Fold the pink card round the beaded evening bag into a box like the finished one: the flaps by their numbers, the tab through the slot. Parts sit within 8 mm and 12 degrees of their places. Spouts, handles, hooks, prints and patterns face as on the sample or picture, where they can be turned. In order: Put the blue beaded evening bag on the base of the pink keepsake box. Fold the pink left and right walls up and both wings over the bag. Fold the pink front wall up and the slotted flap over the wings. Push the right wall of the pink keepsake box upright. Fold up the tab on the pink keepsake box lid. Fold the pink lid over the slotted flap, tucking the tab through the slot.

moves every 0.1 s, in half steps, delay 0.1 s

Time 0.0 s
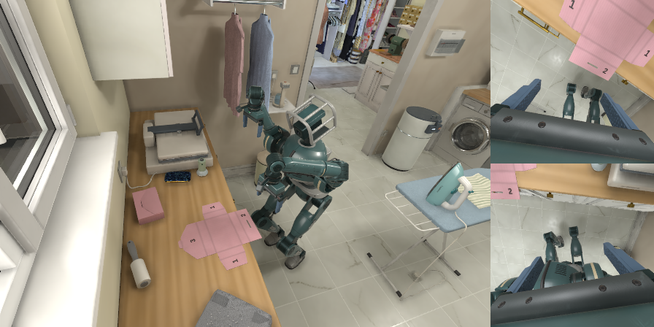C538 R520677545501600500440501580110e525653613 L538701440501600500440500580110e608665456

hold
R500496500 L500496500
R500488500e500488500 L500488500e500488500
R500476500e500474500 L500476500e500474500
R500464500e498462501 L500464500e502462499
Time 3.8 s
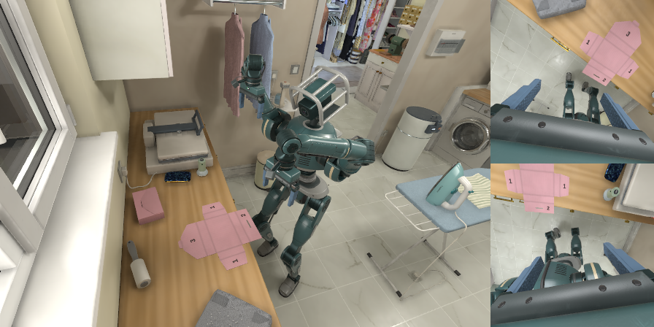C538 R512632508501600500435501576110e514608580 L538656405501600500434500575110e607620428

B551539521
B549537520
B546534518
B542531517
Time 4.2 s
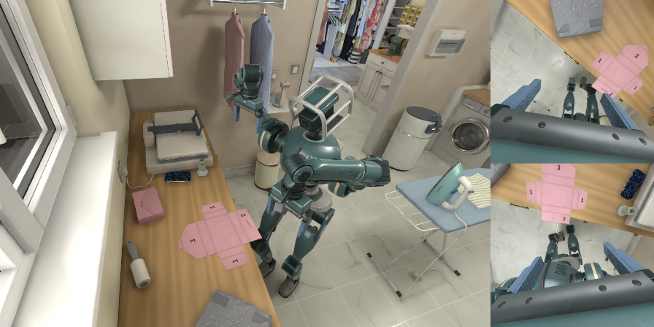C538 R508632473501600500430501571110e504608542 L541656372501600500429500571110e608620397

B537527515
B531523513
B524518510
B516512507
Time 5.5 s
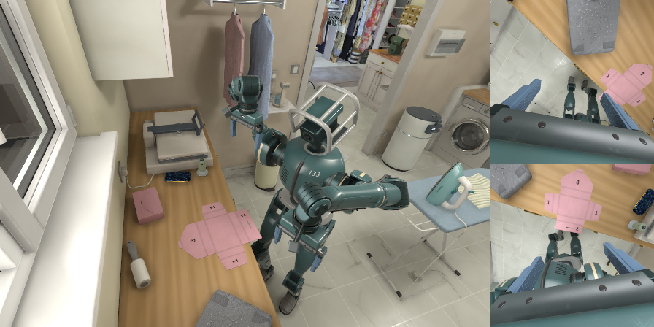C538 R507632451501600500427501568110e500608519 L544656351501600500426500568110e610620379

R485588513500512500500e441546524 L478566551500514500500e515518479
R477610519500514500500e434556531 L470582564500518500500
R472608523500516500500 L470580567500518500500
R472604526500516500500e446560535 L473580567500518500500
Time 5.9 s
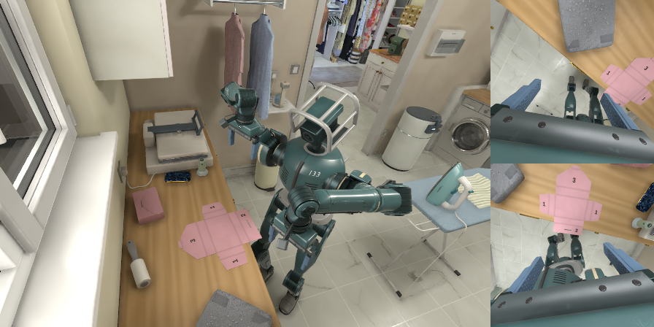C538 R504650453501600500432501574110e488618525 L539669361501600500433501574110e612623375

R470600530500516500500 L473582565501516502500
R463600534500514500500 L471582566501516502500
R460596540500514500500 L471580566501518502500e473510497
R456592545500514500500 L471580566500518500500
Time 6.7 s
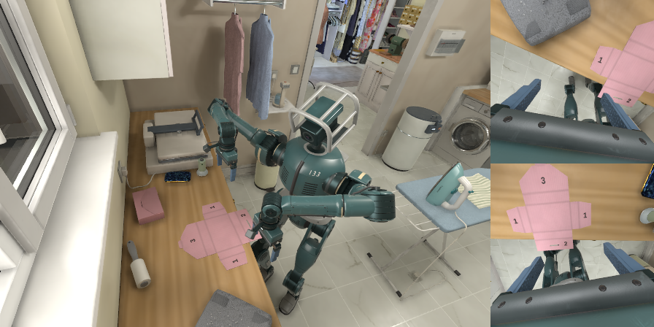C538 R487689470501600499450501587110e475650545 L528703388500600500454500589110e598630375

R437566563500514500500 L473576562500516500500e443520514
R434560569501516502500 L482548540
R432554570501516502500 L492518513501504502500
R430544571501514502500
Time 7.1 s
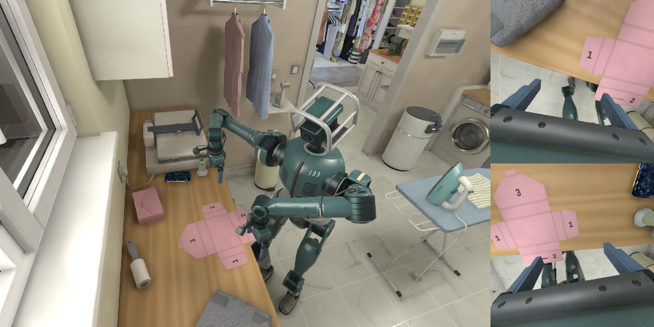C538 R476701482501600499459501591110e477666555 L524716398501600500461500592110e590633377

R428540575501514502500
R427534576500514500500
R424530578500516500500e536536533
R424522578501516502500e533518528
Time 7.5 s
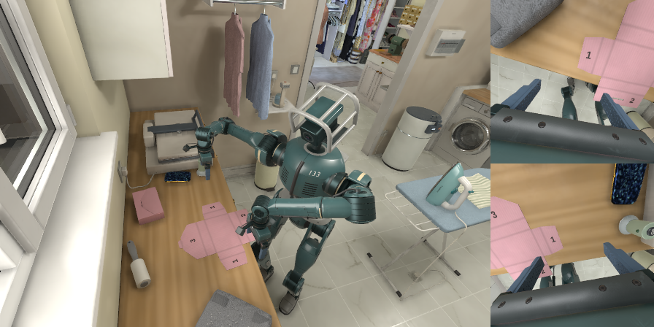C538 R459711500501600499470501595110e486683566 L524716398500600500462500592110e591633376

R424518578501514502500e529504526
R421512578501514502500e517494517
R419510579501514502500e510494510
R419504579500516500500e501498502 L500498500
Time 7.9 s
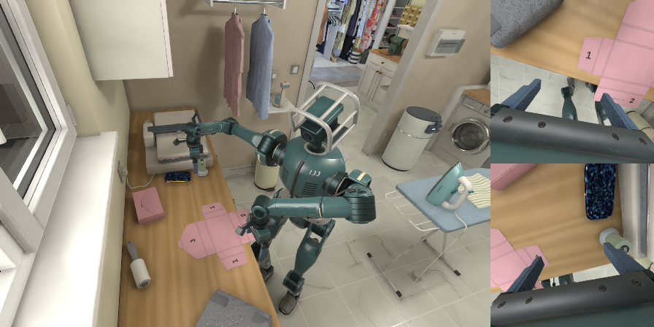C538 R446715515501600500480500598110e490684570 L524716398500600500462500592110e591633376

R424500573498514501500
R452498546500508503500
hold
hold
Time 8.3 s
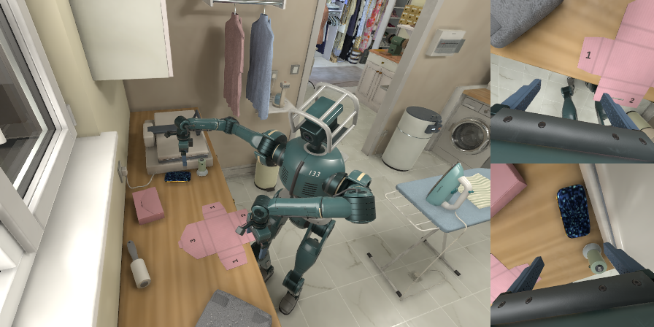C538 R432716530501600500489500599110e491683570 L524716398500600500462500592110e591633376

hold
hold
hold
R497498500
hold
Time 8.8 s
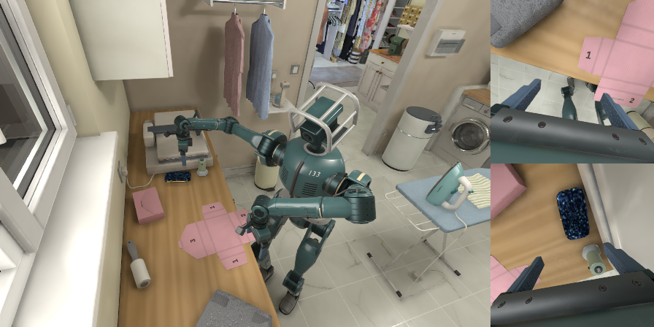C538 R432716529500600500489500599110e490683570 L524716398500600500462500592110e591633376

hold
hold
R481532501503500500487 L482532489500500500460
R465564503506502501500 L465566479500500500460
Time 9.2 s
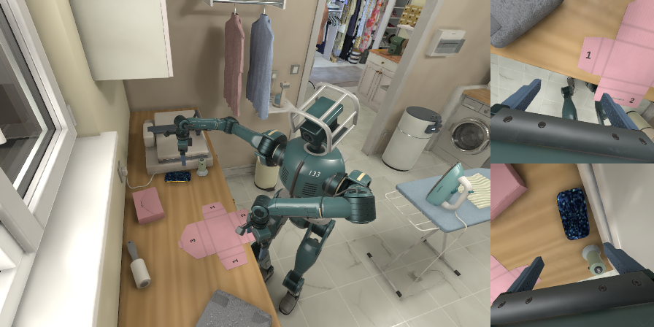C538 R431716529500600500489500599110e490683570 L524716398500600500462500592110e591633376

R458582504507502500500 L454584474499498498460
R461582504508502501500 L453582473499498498460e448554503
R472582506508500501500 L454578474500500500460e452556506
R480580507508500501500 L455580473500500500460e456564505
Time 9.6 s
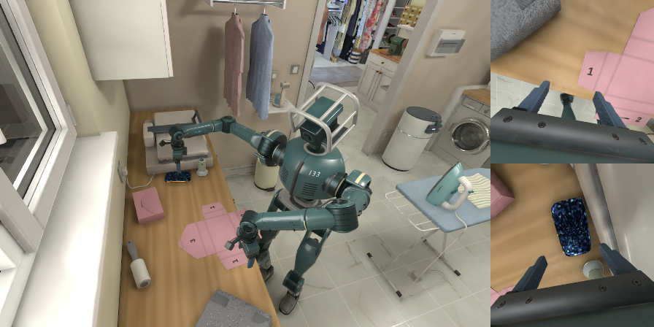C538 R423732531500600506490494599097e487680567 L515732392501600500461500592076e581643376

R491550504 L455580473500498503460e463580497
R497518502 L459576475498498501460e468578501
L475548483500500500460e478552504
L489516495500500500460e492518503
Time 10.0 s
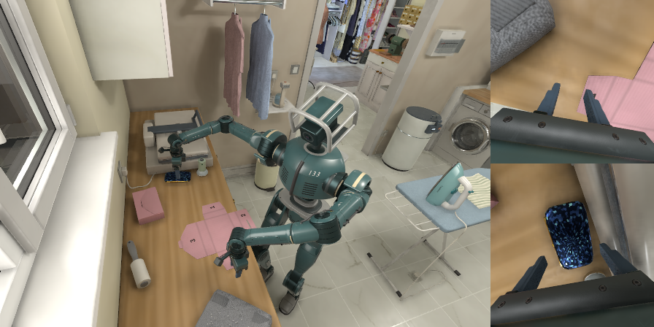C538 R421741532499600509490491599097e485679565 L506748387501600500461500592040e573659377

L497498500500500503465
hold
hold
hold
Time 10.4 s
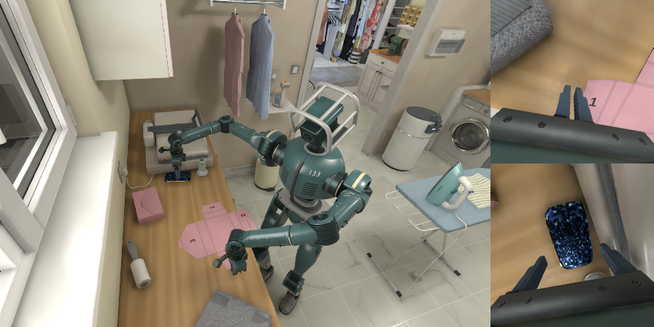C538 R421741532499600509490491599097e485679565 L505749387500600500461500592004e572661377

hold
hold
R500502500
hold
hold
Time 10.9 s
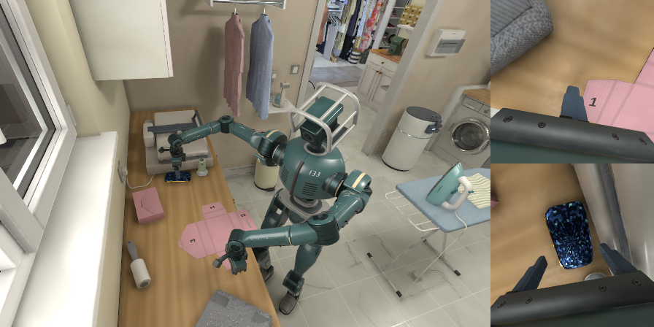C538 R421741532499600509490491599097e485679565 L505749387500600500461500592000e572661377

hold
R501530502500502500500
R502558503
R502566506
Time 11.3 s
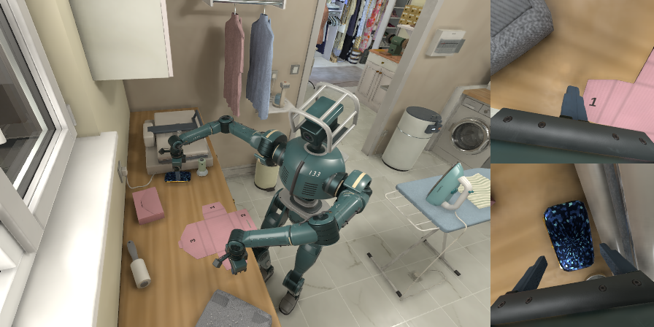C538 R422747532499600509491491599097e485678565 L505749387500600500461500592000e572661377

R501554502498500501500
R501536494490500500500
R502522489482500499500
R500516490486500498461 L500502500
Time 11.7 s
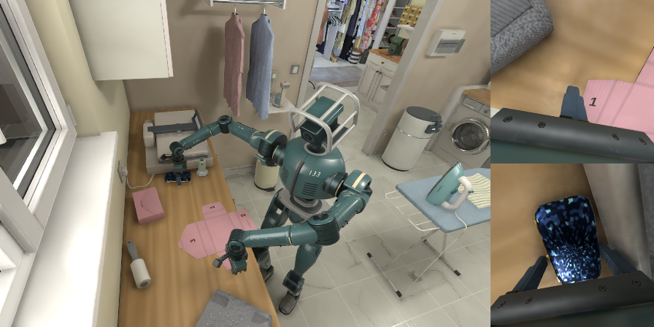C538 R422755532499600504491496599097e484678564 L505749387500600500461500592000e572661377

hold
hold
hold
hold
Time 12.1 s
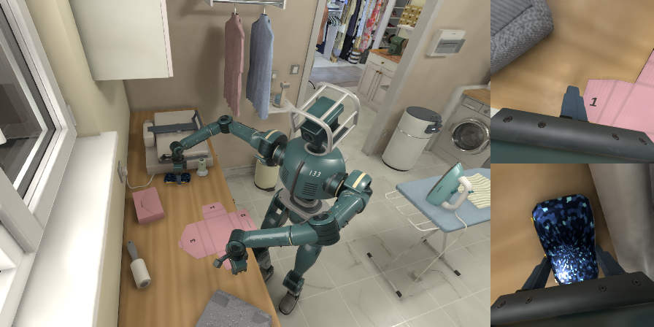C538 R422755531500600501491500600068e484678565 L506749387499600500461500592000e572661377

hold
R498508501498500501497
hold
hold
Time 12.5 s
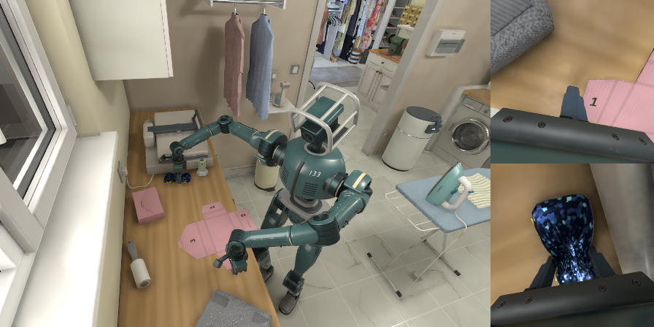C538 R422755531500600500491500600058e484678565 L506749387500600500461500592000e572661377

hold
hold
hold
R498502501500500500500
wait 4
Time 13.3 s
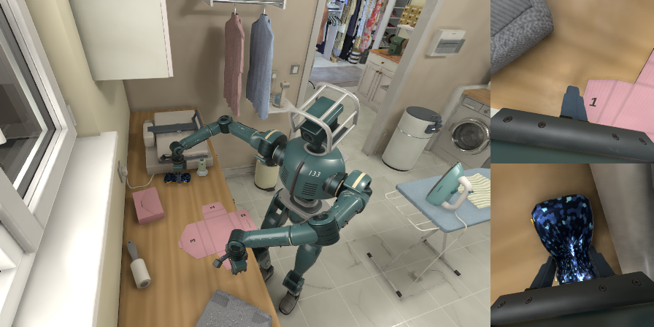C538 R422755531500600500491500600057e484678565 L505749387500600500461500592000e572661377

R500480497
R506458488500502500500
R521442465500512500500
R539440442500524500500
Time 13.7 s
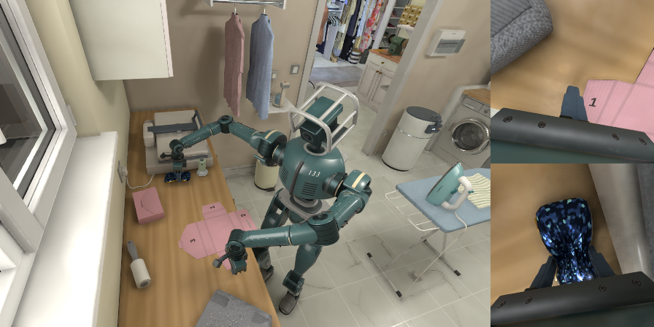C538 R424748528500600501494499600057e486679566 L505749387500600500461500592000e572661377

R552450425500530500500
R558462420500532500500
R561474418500532500500
R563480417500532500500
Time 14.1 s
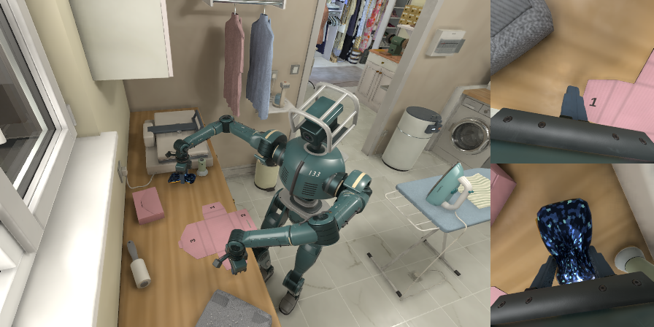C538 R433740513500600501514499599057e486678566 L505749387500600500461500592000e572661377

R564484415499532498500
R564486415499532498500
R564490415500532500500
R564492415500532500500
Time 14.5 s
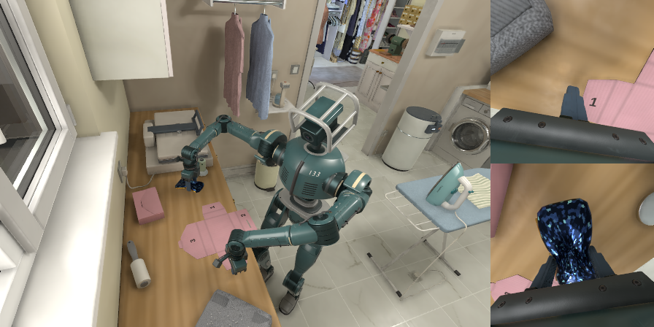C538 R448737493500600501539499592057e480675560 L505749387500600500461500592000e572661377

R564494415498532501500
R564496415497532500500e463474446 Le498500501
R564500415499532498500
R564498415500532500500
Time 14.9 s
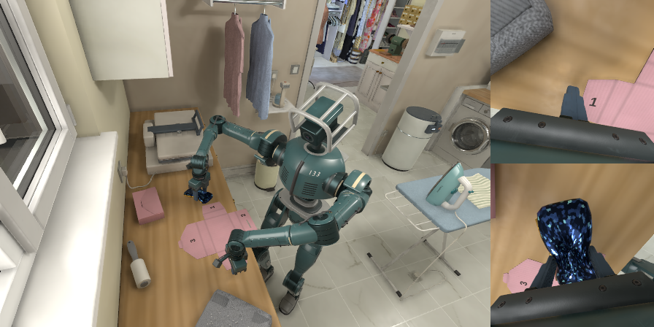C538 R460736478500600500556500583057e474672552 L505749387500600500461500592000e572661377

R567504416500532500500
R566504414497532500500
R566508417497532500500e473478406
R564510418500532500500e477480398
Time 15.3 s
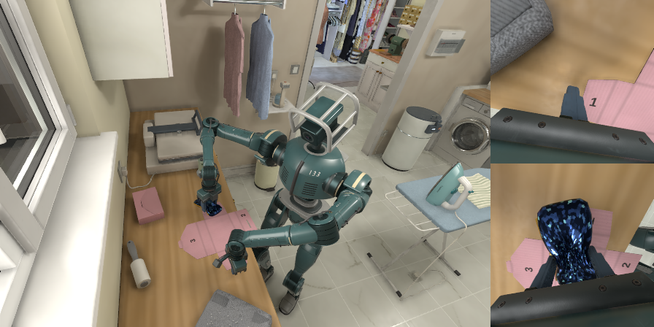C538 R474737460500600500573500568057e466667535 L505749387500600500461500592000e572661377

R564516415500532500500e484482390
R563522417497532500500e490494395
R556536424498532501500
R548546437500530500500
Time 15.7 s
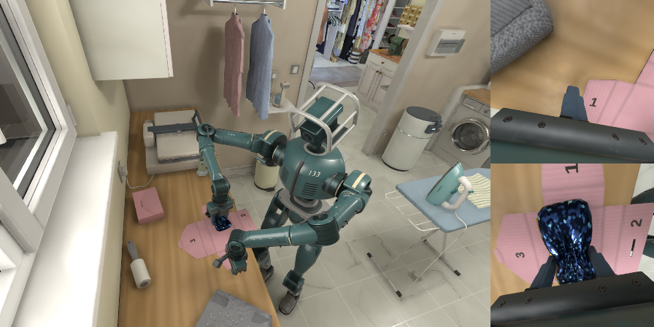C538 R487741443500600500587500550057e463664513 L505749387500600500461500592000e572661377

R532536462499520498500
R511512485497508500500
hold
hold
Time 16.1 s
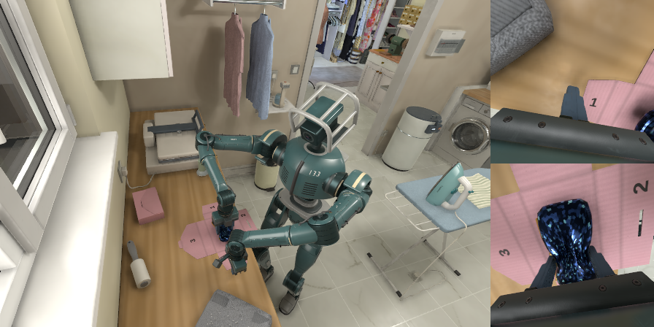C538 R492747436500600500592500539057e463667500 L505749387500600500461500592000e572661377

hold
R498516504500498500500
R496532508500496500500
R498536507
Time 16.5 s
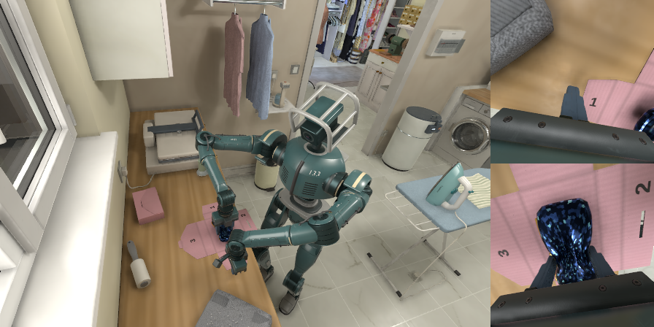C538 R492750437500600500591500541057e463668501 L505749387500600500461500592000e572661377

R498526501500498500535
R500514500
hold
hold
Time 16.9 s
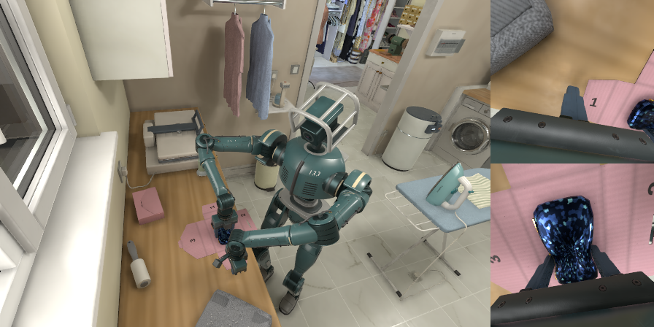C538 R492754437500600499591500541072e463670500 L505749387500600500461500592000e572661377

hold
hold
hold
hold
R500470500
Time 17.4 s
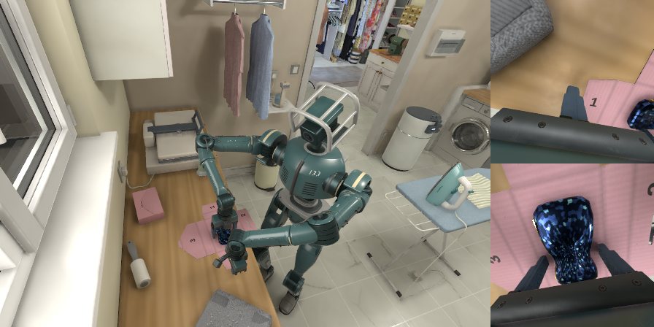C538 R492754437500600500591500541092e463670500 L505749387500600500461500592000e572661377

R498442501500498500460
R491442514500484500460
R484462529500470500460e500476540
R477480539503462500460
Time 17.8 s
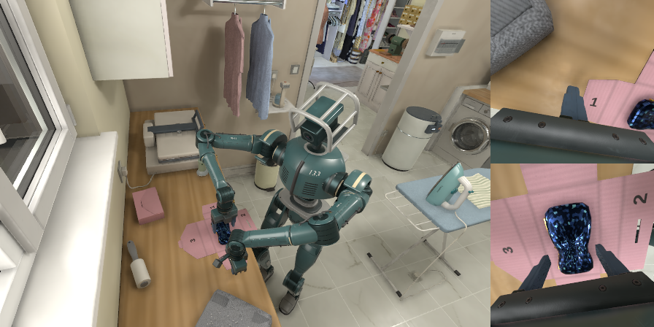C538 R490745439500600499588500548079e463666504 L505749387500600500461500592000e572661377

R476488542501462502460
R476492545500462500460
R474494546500462500460
R472496546502460499460
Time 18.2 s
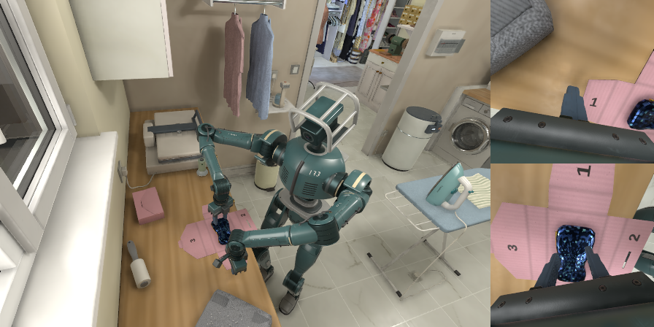C538 R485742448500600499571501570043e463665514 L505749387500600500461500592000e572661377

R473498545502460499462
R473500545500462500500
R473500545501462502500
R474502546501462502500
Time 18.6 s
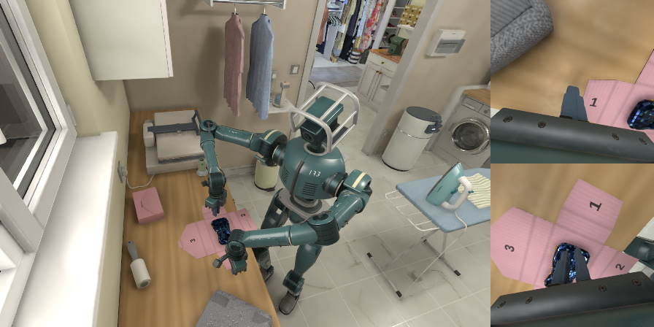C538 R480741457500600499549501587007e464666527 L505749387500600500461500592000e572661377

R474502546500462500500
R473502545500460500500
R473504545502460499500
R473504545503460500500
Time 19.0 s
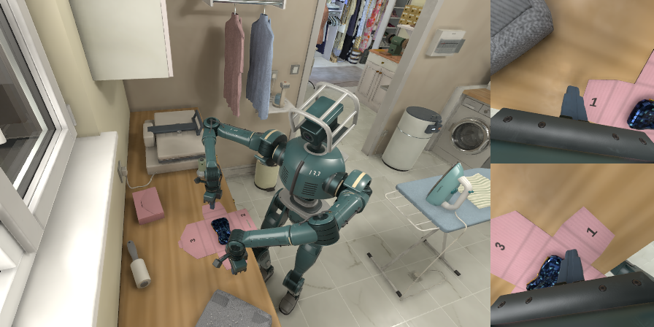C538 R474742467500600499523501597000e468669538 L505749387500600500461500592000e572661377

R474506546501462502500
R474506546500462500500
R475508543500462500500
R474510542500462500500
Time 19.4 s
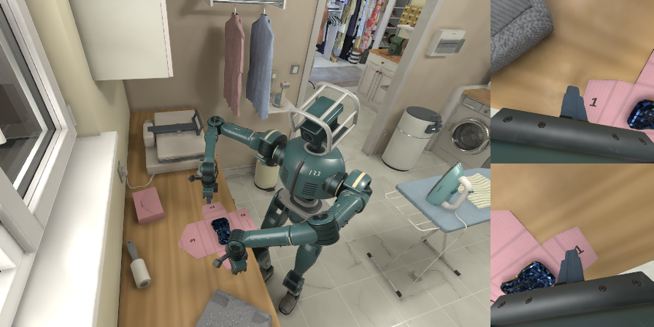C538 R468743477500600499492501600000e473672551 L505749387500600500461500592000e572661377

R475514543500460500500
R477520539501460502500
R480524534501464502500
R487518519502478499500
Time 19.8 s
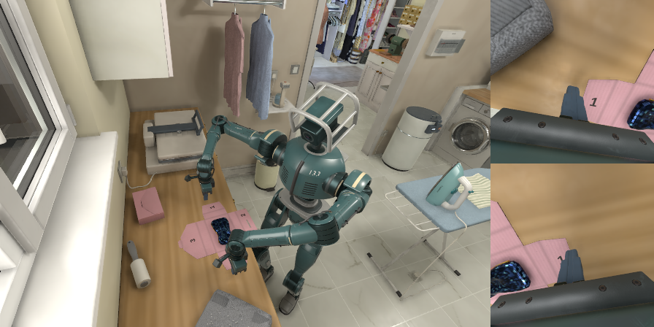C538 R464747486500600500465500594000e478675557 L505749387500600500461500592000e572661377

hold
R500500500500498500500
hold
hold
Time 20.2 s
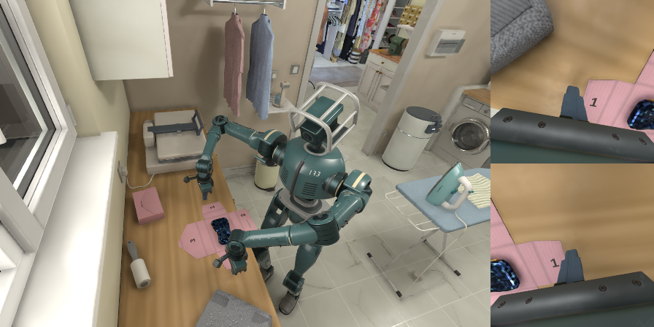C538 R463748487500600500461500592000e478675558 L505749387500600500461500592000e572661377

R498522497 L494518509
R496544495 L489534515
R496546495 L492540513
R500532497 L496530505
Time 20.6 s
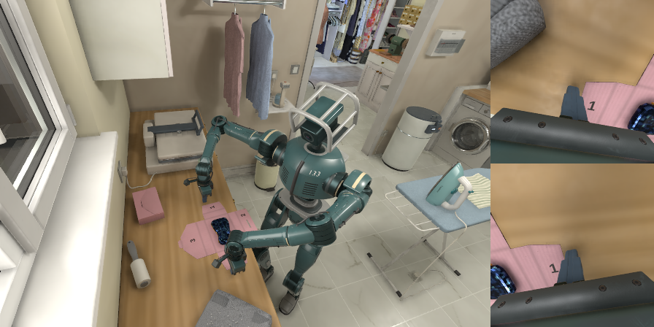C538 R463754486500600500461500592000e477675556 L504753389500600500461500592000e570663378

R502516499 L500516500
hold
hold
R506508495503500500500 L500510507498500497500
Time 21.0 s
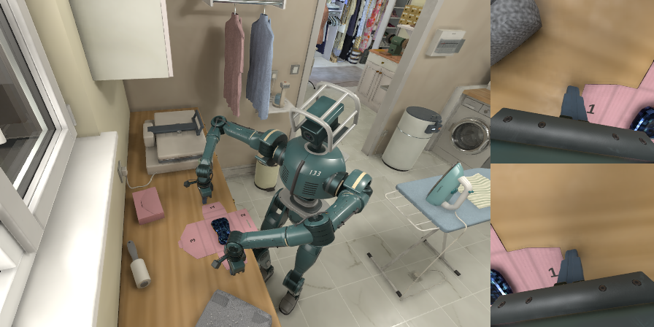C538 R462755486500600500461500592000e476675555 L504755389499600500461500592000e569665378

R510504490507500502500 L499504513495500496500
R511504485 L497504520
R511504482 L495504521
R508498487496500498500 L496498515504502502500
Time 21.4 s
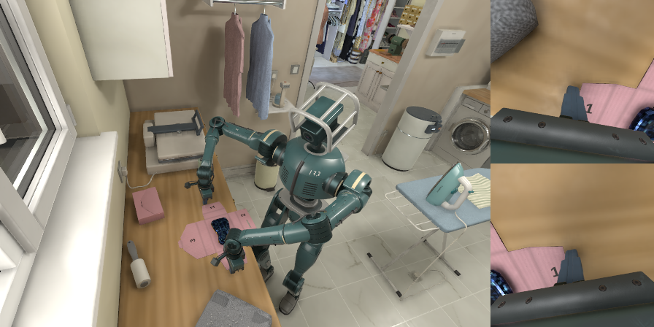C538 R464755484498600503461496592000e474675552 L503754391501600497461503592000e568664380

R504490492492500496500 L497490510508502504500
R504480492485500493500 L497480510514500505500
R507474490481500491500 L497474512518500507500
R508474487481498491500 L495474516518500507500
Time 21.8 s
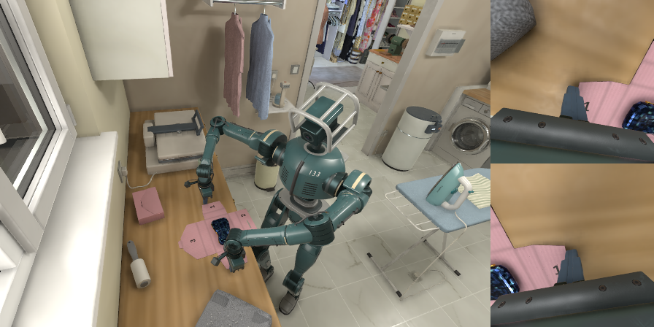C538 R464753483501600498461502592000e476675554 L503752392499600502461498592000e569664378

R506472488482498493500 L493474515516500508500
R500476503485500493500 L500484500
R492480516486500495540 L508494484501502502500
R494490502490500497540 L514502482496500498500
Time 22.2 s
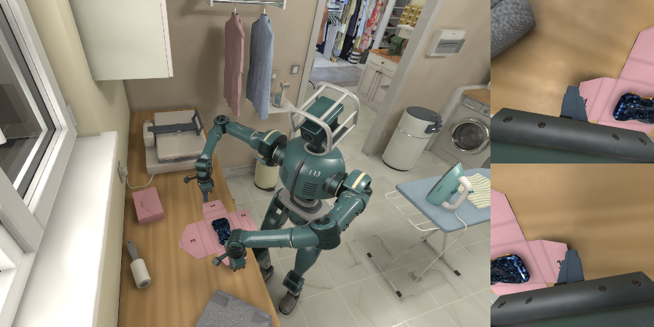C538 R464747484506599486461515591000e481676562 L504748391495599510462489592000e574663375

R501496474493500498540 L513506491496500498500
R507498455496500498540 L510510497496500498500
R507498452496500498540 L509510498493500498500
R507500452496500498540 L508510501493500498500
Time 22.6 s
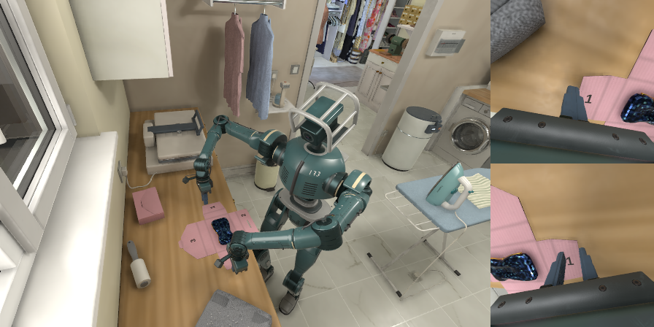C538 R465746477507598483462519590035e478675557 L506750390497600506461493592000e574662374

R506500458496500498540 L510510503495500496500
R504500472497500500540
R502500489499500498540
R500500500500500500540
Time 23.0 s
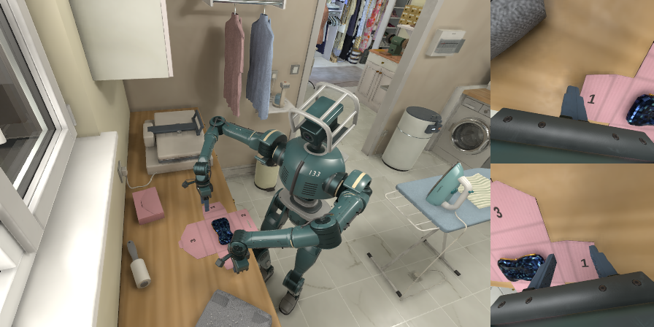C538 R465747471508598481462521590071e475674553 L507751390499600504461496592000e574662375

R500500503500500500539
hold
hold
hold
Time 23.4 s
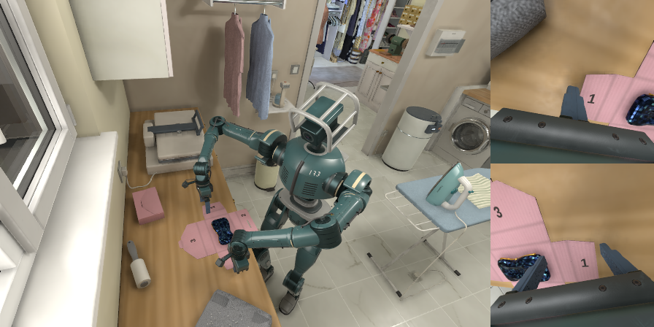C538 R465747471508598481462521590107e475674553 L507751390499600504461496592000e574662375

R498504511504500502460 L499502498498500501500
R497510522508500504460 L496504498497500500500
R497512530511500505460 L494504499
R495512531511500505460 L494504499
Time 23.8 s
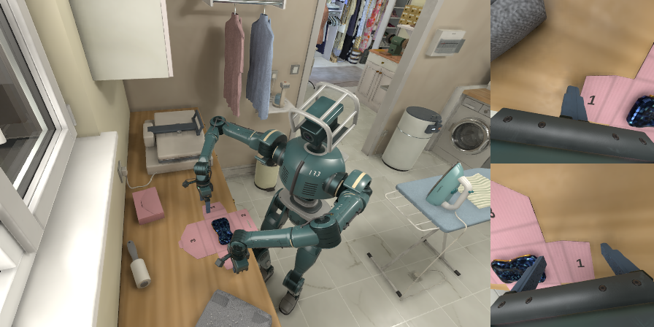C538 R465748474506599484462517591096e475674554 L507751390499600502461497592000e573662375

R495512531511500505460 L496504498497500500500
R495512531511500505460 L496502498
R495512531511500505460 L494502499
R496512528511500505460 L493504498499500498500
